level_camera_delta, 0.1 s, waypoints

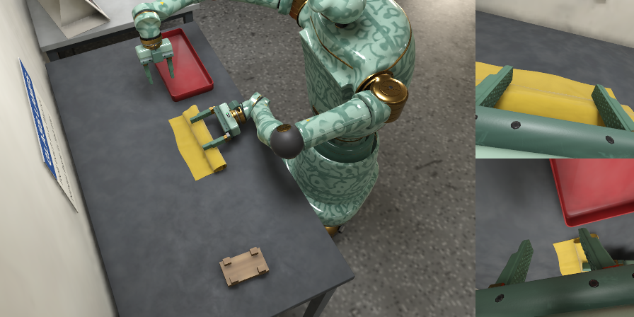R -256 1043 1050, 10 97 -23, 92 -1 38, 65. L -119 1106 859, -90 20 -38, -39 0 92, 110. Base. Camera 1149, 0 82 57, 100 0 0

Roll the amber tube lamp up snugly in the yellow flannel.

R500501500500498500500 L452502480502501498500 B500500500
